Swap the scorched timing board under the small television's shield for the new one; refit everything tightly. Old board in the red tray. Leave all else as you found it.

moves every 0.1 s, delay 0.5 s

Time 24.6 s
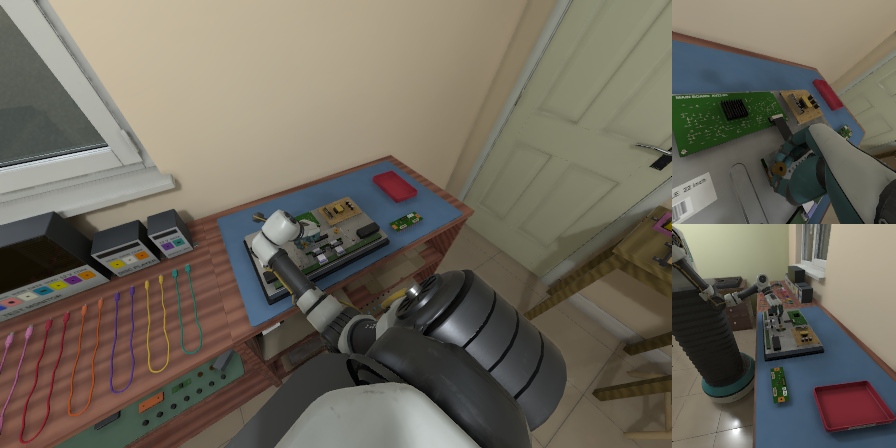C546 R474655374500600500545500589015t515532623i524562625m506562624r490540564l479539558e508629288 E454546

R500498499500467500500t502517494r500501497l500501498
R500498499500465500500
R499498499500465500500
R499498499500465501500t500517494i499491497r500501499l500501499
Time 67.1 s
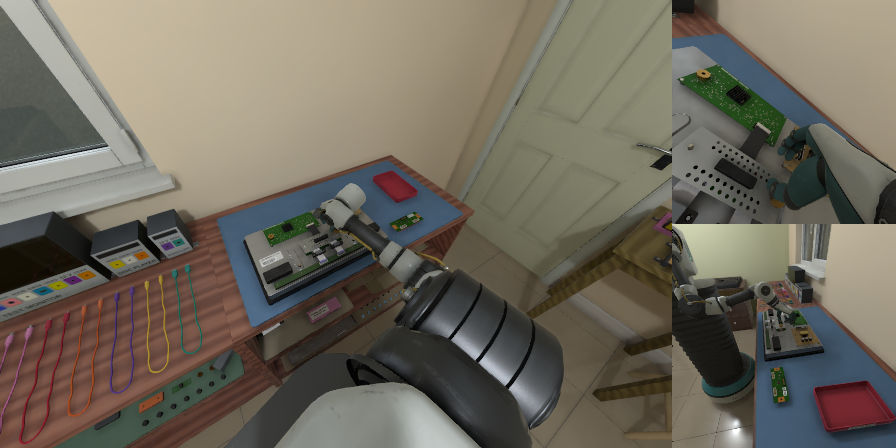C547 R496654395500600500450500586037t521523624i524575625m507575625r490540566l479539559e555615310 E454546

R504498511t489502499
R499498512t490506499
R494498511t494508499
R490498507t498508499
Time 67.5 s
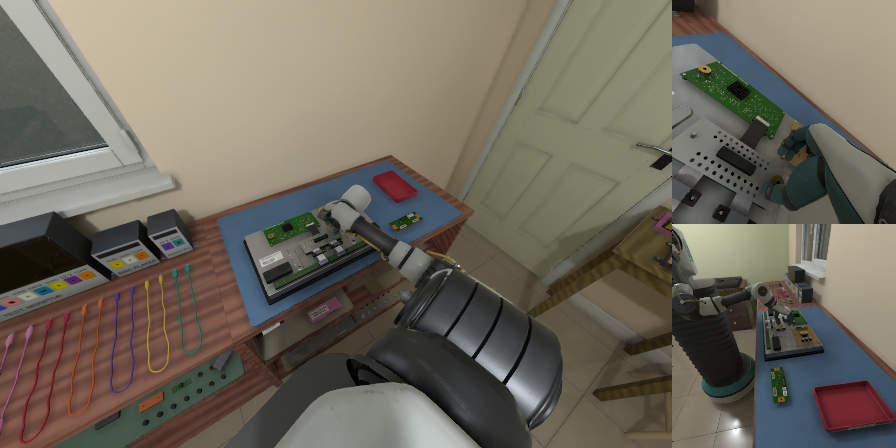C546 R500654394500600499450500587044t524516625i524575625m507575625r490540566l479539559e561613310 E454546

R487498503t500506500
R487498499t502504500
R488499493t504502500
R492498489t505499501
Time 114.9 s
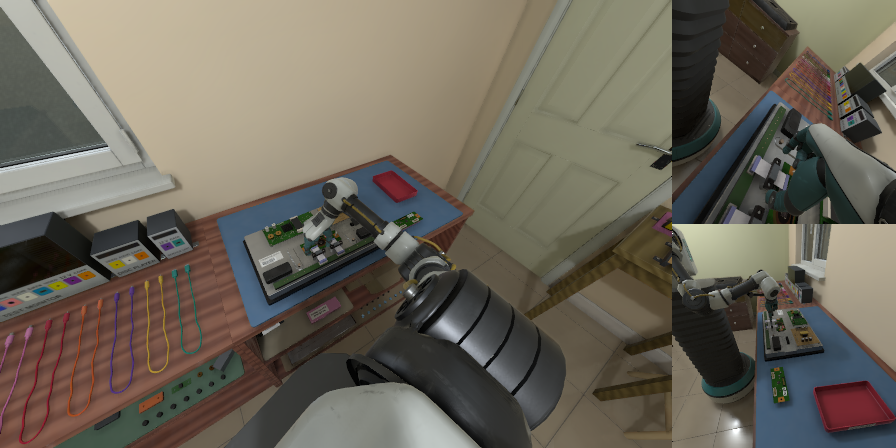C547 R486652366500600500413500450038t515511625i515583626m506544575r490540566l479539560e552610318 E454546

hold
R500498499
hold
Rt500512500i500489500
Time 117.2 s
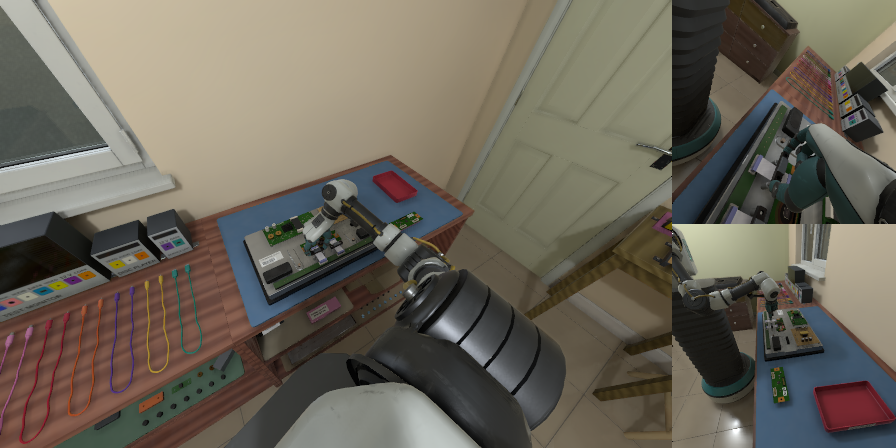C546 R486653366500600500413500450024t516523624i515581624m506544565r490541557l478541552e552611317 E454546

R483484476t503526492i505460490r499501499
R476494465500499500500t502521494i504464492r500501499
R473504462t502520495i503468494
R477511468i502474494
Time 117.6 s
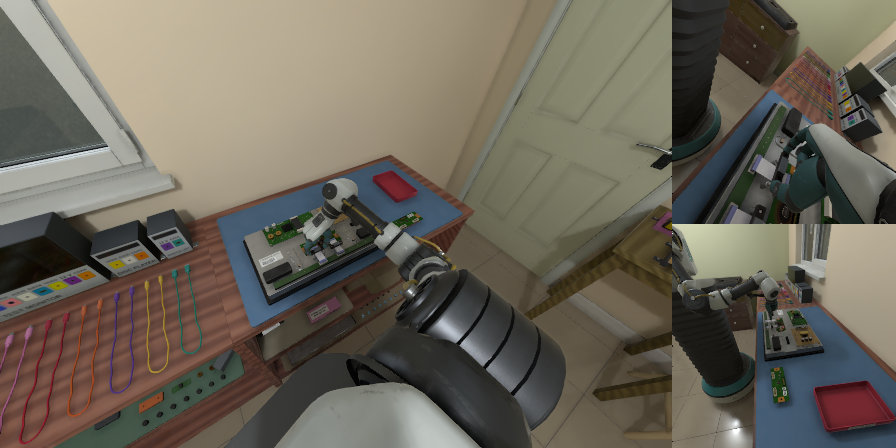C547 R487653366500600500413500450025t514523623i515581624m506545563r490542557l478542551e552610317 E454546

R487519481t502523495i503477495
R495524491t502523495i502478495
R499521498t502522496i501479496
R500515500t502521496i502480496
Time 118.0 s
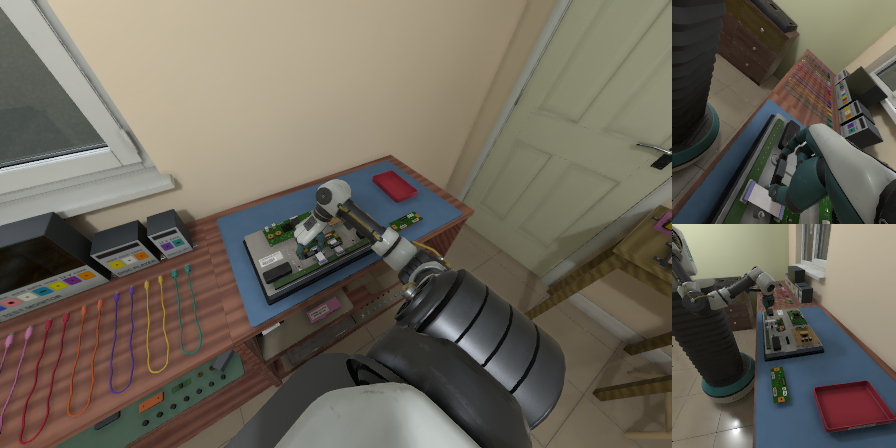C547 R480649357500600500414500449028t514518624i515576625m506546562r490543556l478542551e552613315 E454546

R500507499t502520496
hold
hold
hold
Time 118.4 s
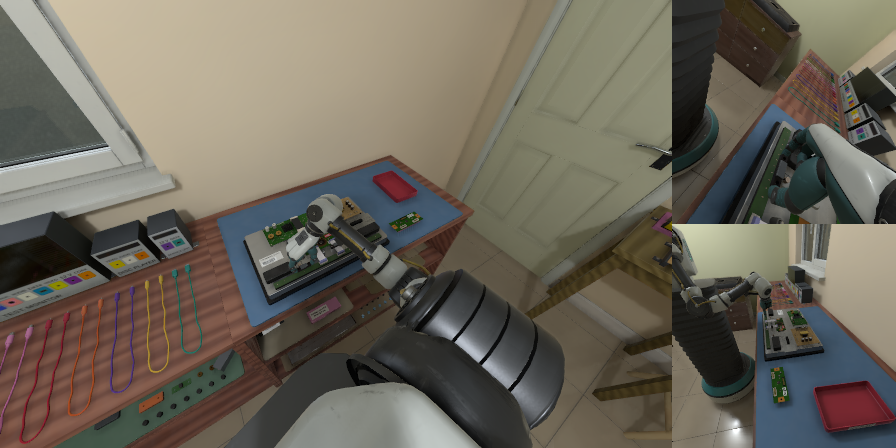C546 R475657351500600500414500449029t514517624i515576625m506546562r490543556l478542550e547620308 E454546

Rt501515498i502485498
Rt500505500i500495500
Rt500499500i500501500
R499499499t500497500i500503500
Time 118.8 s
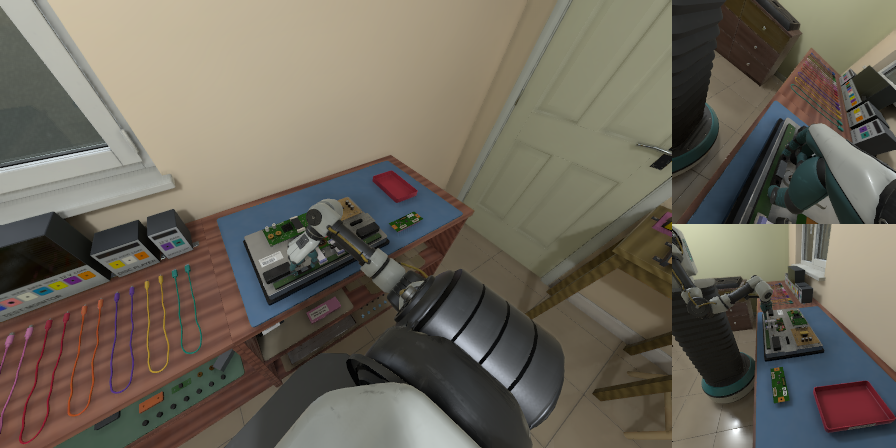C546 R475660351500600500414500449029t515517624i515576625m506546562r490543556l478542550e546621306 E454546

Rt500496500i500506500
Rt500494500i500508500m500499505r500498504l500499503
Ri500508500m500499506r500499503
Rt501498500m500500506r500498507l501498506
R500497499m500500506r500499504l501499503
R500487499t501503500i501500500m500499506r500499507l501499506
R501477500t501510500i501491500m500499503r500500503l500500503
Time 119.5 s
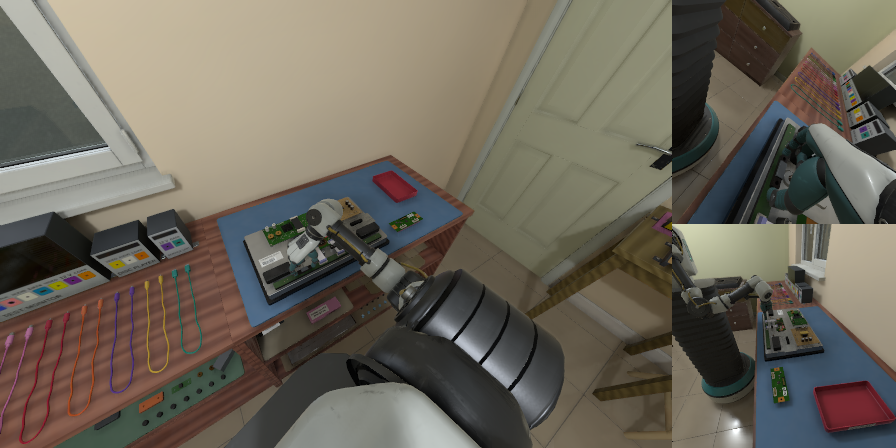C546 R475660351500600500414500449035t514513625i515579626m506546563r490543556l478542551e545621306 E454546

R506470506t501518498i502483499m500499498r500501499l500501500
R514472513t500501500i500498500m500500501r500500501l500500501
R525481523t499492500i499505500
R533491531i499509500r500500502
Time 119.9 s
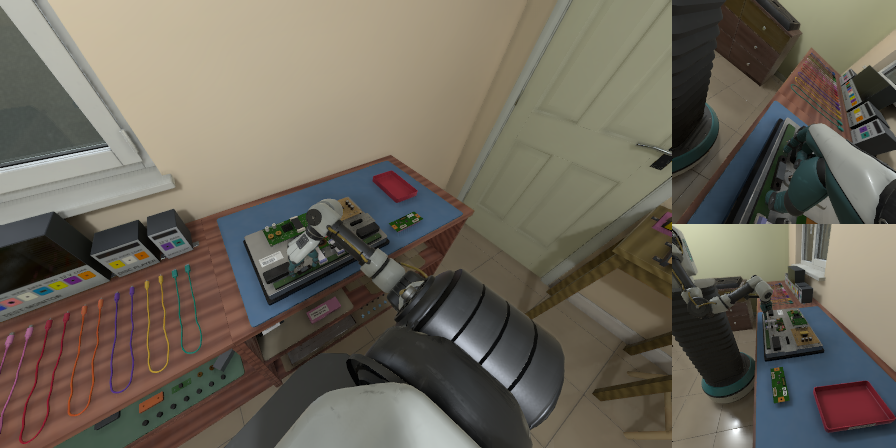C546 R475659351500600500414500449040t515510625i515586626m506545571r490540562l479539556e545621306 E454546

R537497534r500500501
R537498535500501500500
R537498534
R535500531
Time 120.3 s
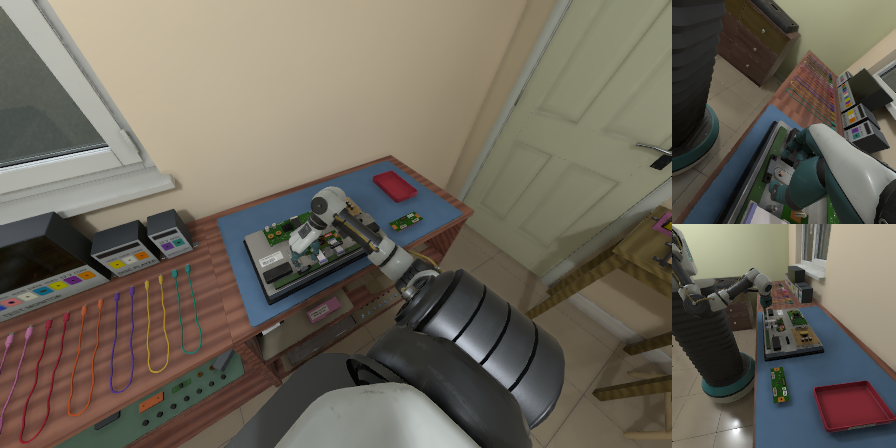C546 R479649354500600500414500449025t516520624i516577626m506543572r490541564l478540558e550616312 E454546

R525506522
R514512512
R504510504
hold
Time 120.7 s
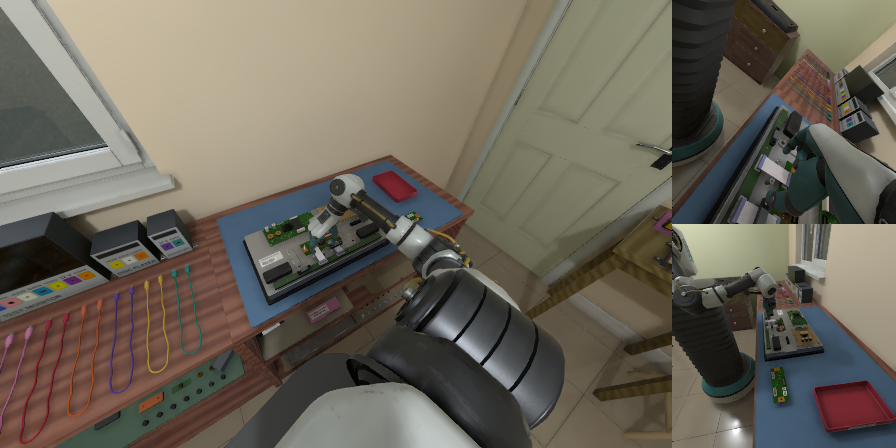C547 R493648367500600500413500450038t515511624i515583625m506544574r490540566l478539559e559605319 E454546

R500499499
hold
hold
R500504499
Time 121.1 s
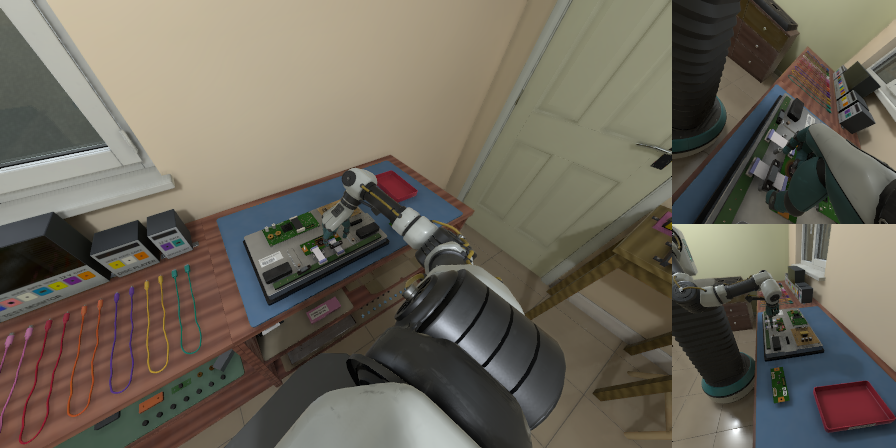C547 R502652375500600500413499450038t515511624i515583625m506544574r490540566l478539559e561601322 E454546

R500509499
R500512498
R500509499
R500505499
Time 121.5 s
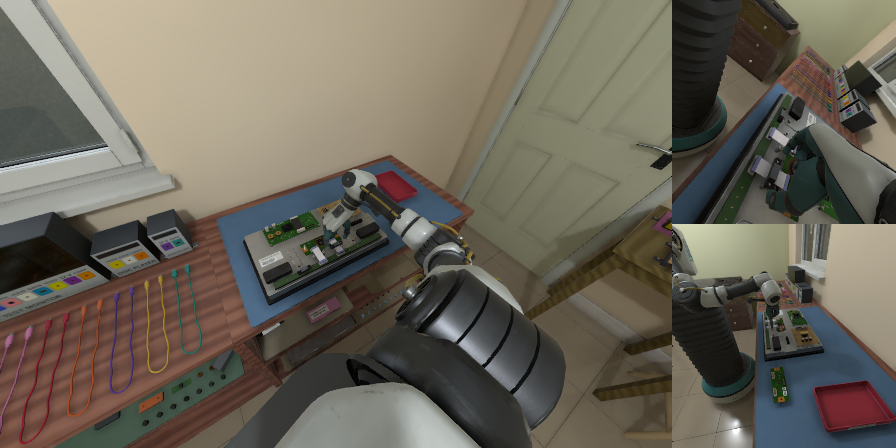C547 R502652375500600500413500450038t515511624i515583625m506544574r490540566l478539559e560602322 E454546

R500501499
hold
hold
Rt501513500i500488500
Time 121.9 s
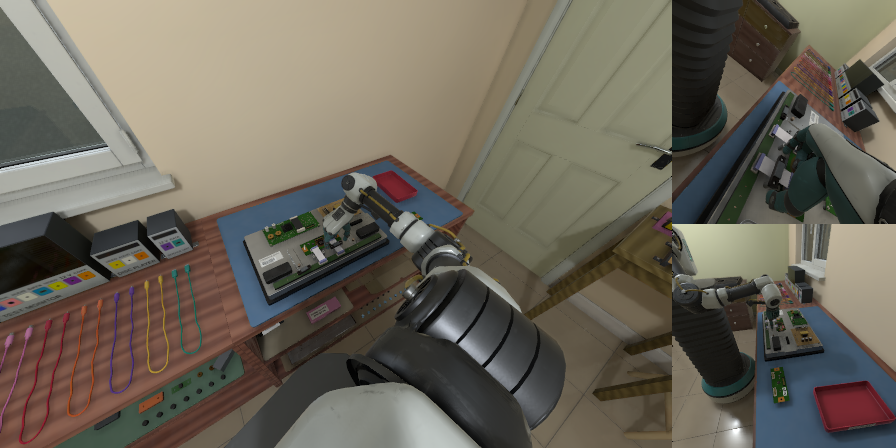C547 R502656375500600500413500450038t515511624i515583625m506544574r490540566l478539559e559603321 E454546

hold
Rt500513500i500488500
Rt500507499i501491499
Rt502528493i504471492m500500498r500500498l500500498
Rt505545482i507454481m500500497r500500497l501500497
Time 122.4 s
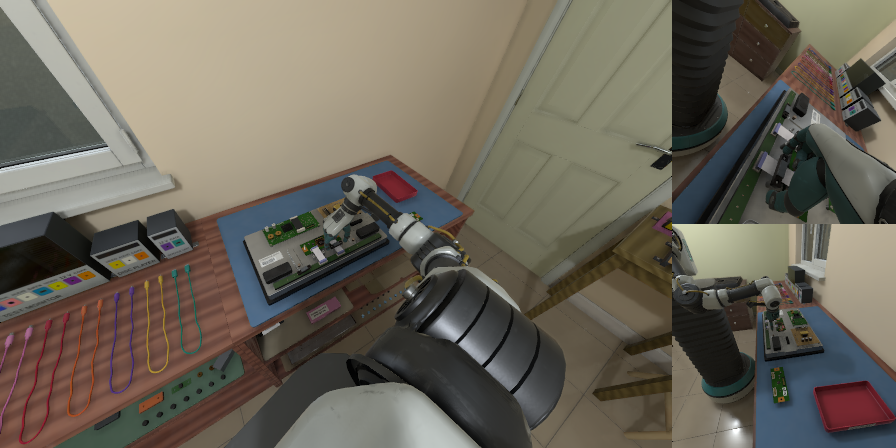C547 R502657375500600500413500450037t515511624i515583625m506544574r490540566l478539559e558604320 E454546

Rt506550477i508450476m500500497
Rt506551476i508449475m500500497r500500497l501501497
R499497499m500500497r500500497
R498493498t506548478i509446475m500500497l500500498
R497490498i509445474m500500497r500500497l500500498
R497488498
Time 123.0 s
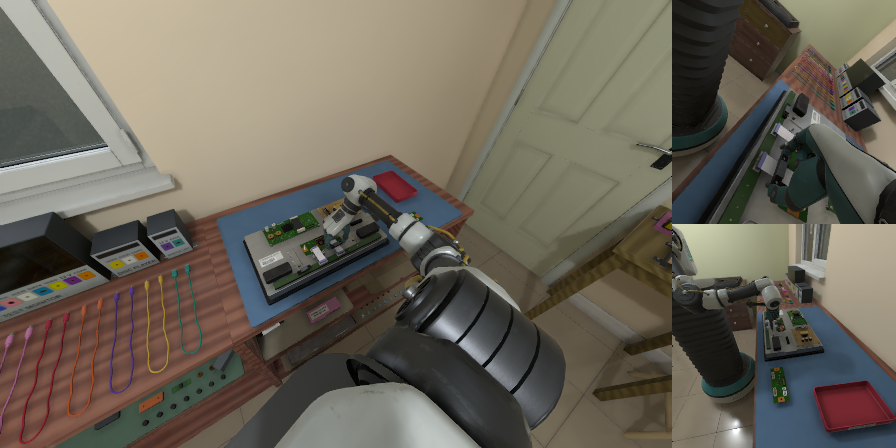C547 R502657375500600500413500450027t515518625i515577626m506544572r490540564l478539558e559604320 E454546

R498489498t505546478m500500497r500501497l500501498
R499490499
R500492499t505544479m500500497r500501498l500501498
hold
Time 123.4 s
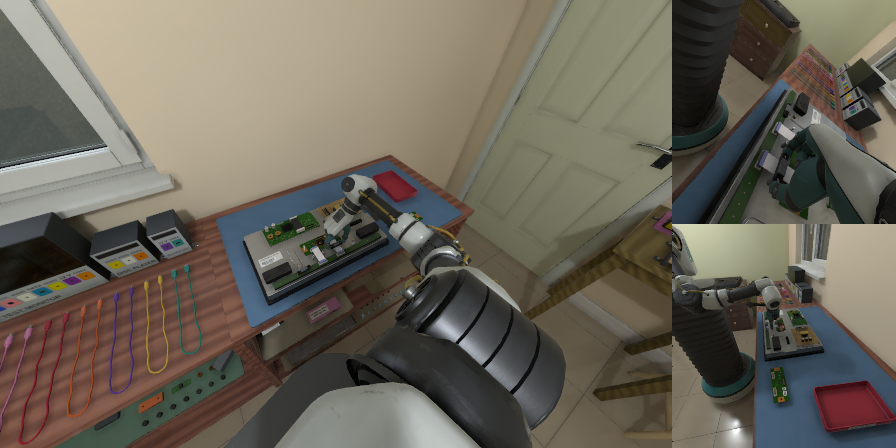C547 R503657375500600500413500450025t515522624i514580625m506544569r490540561l479540555e558604320 E454546

hold
Rt505543480i509442474m500501499r499501499l500501499
hold
R500497499t505540482i508446479
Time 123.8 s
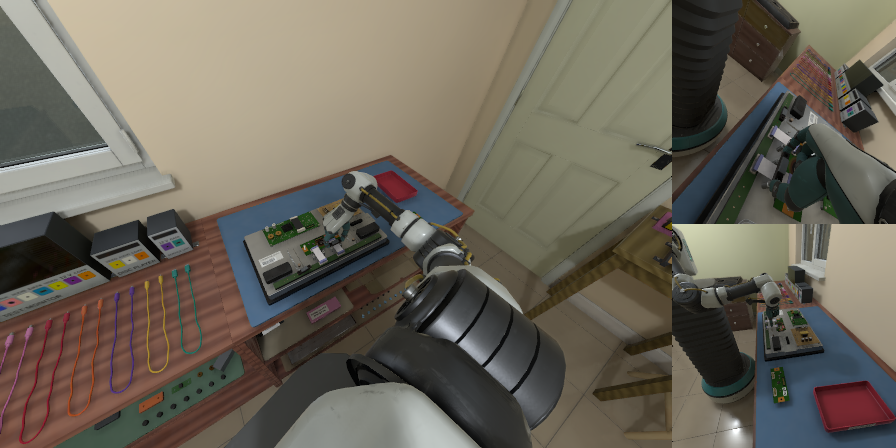C547 R502654375500600500413500450024t515524624i515582624m506544565r490541558l479541553e560602321 E454546

R505490499t503533487i506452485r500501499
R512484500t502525492i505459490
R528485502500499500500t502521494i504464493
R542493503t502520495i503467494
R545503504i503473494
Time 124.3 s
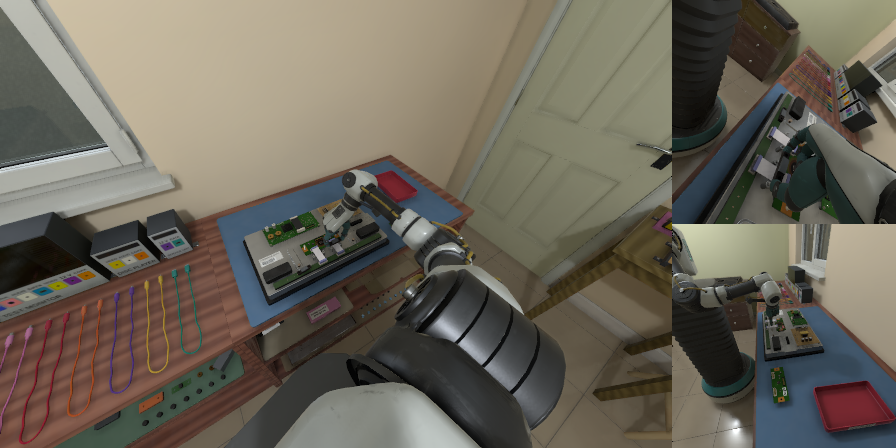C547 R502653375500600500413500450024t515524624i515582624m506545563r490542556l478542551e560602321 E454546

R537510503t502524495i502476495
R521519501t502523495i501478495
R508524500t503522495i502479495
R500522498i502479496
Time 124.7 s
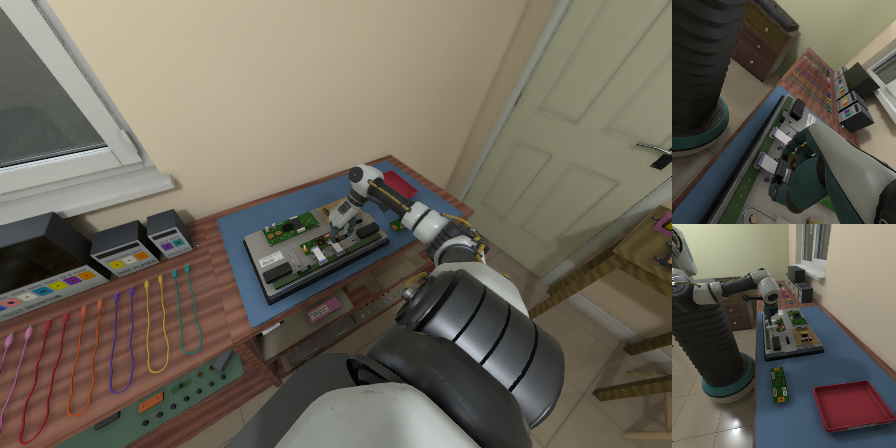C547 R509649376500600500414500449027t514518624i515577625m506545563r490543556l478542551e566596322 E454546

R498514499t502521496
R499506498t501520496i502480496
hold
R500499499
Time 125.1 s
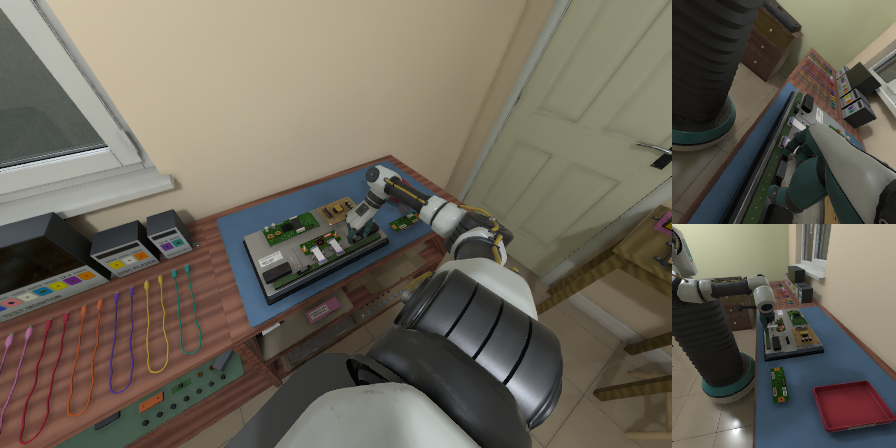C547 R521654377500600500414499449028t514517624i515576625m506545563r490543556l478542551e573589322 E454546

hold
hold
Rt501510499i501490499
Rt501500500i499500500
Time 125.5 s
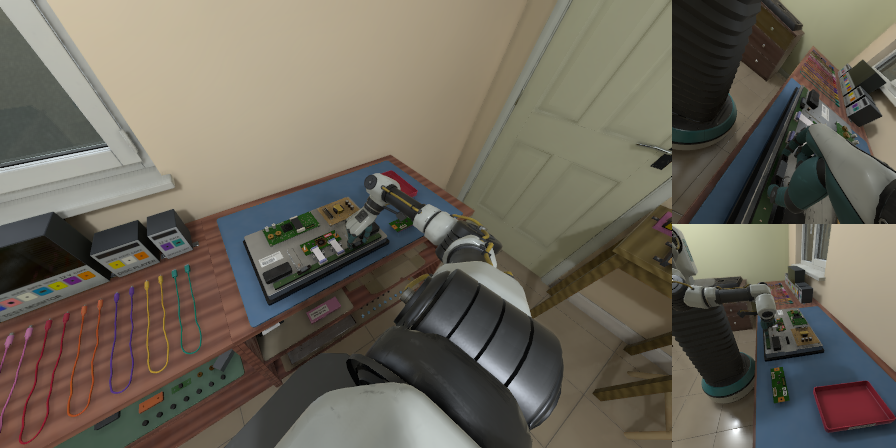C547 R521660377500600500414500449028t515518624i515577626m506545563r490543556l478542551e570594321 E454546

Rt500498500i500502500
Rt500496500i500504500
Rt500493500i501507500m500499503r500499502l500499501
Rt499493500i500507500m500499507r500497503l501497503
Rt500496500i500504500m500498507r500498506l500499504
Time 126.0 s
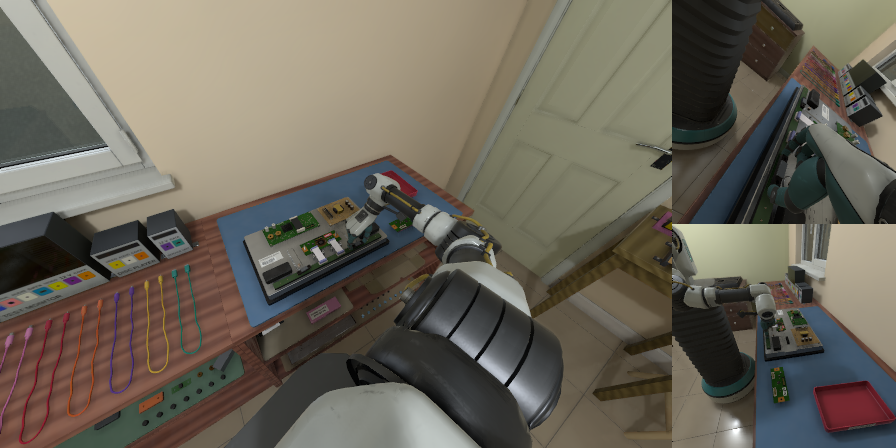C547 R521660377500600500414500449029t515517625i515577626m506545563r490543556l478542551e570595321 E454546

Ri500499500m500499507r500499504l500499503
R500494498t500501500m500500505r500500503l501499506
R500486499r500500502
R500480499r500500502
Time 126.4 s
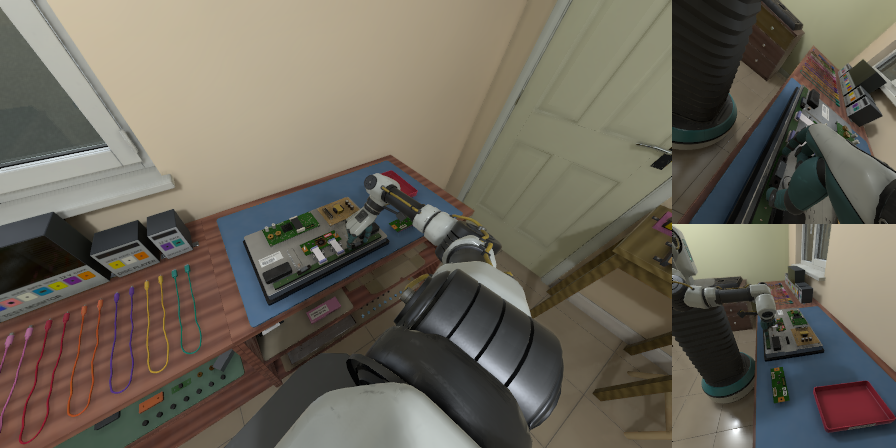C547 R521660377500600500414500449037t515512625i515583626m506544564r490542557l478541551e570595321 E454546

R499479499r500500502
R500484498m500500501r500500502
R499490499r500500502
Rr500500502
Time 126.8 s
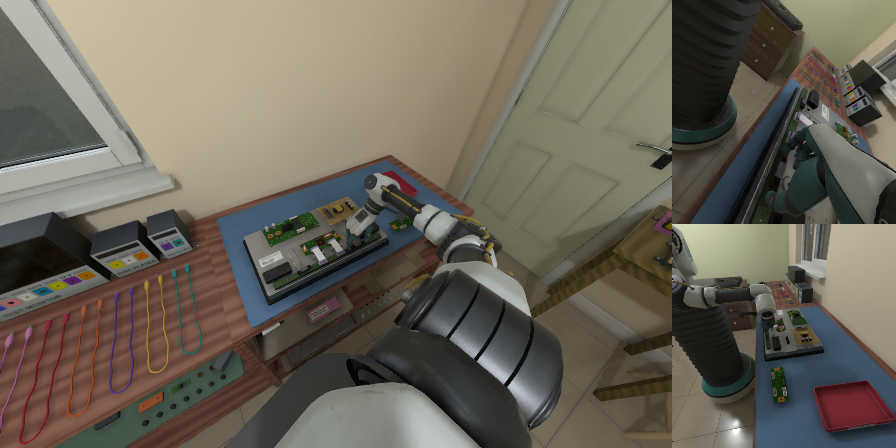C547 R521659377500600500414500449039t515509625i515583626m506543573r490540562l479539557e570594321 E454546

R499498499
hold
hold
Rt500498500i499503500
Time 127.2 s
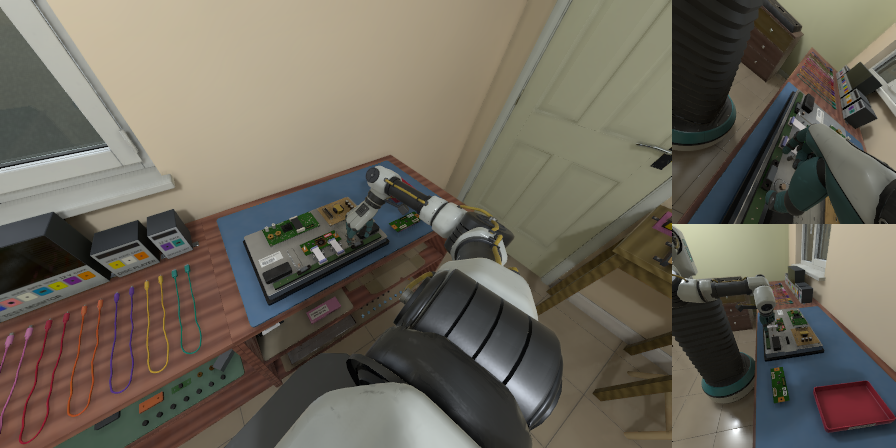C547 R522652377500600500414500449038t515510625i515583626m506543574r490540564l479539559e573589322 E454546

Rt500491501i499511501
Rt500483500i500518499
Rt501481498i501518497
hold
Rt500493498
hold
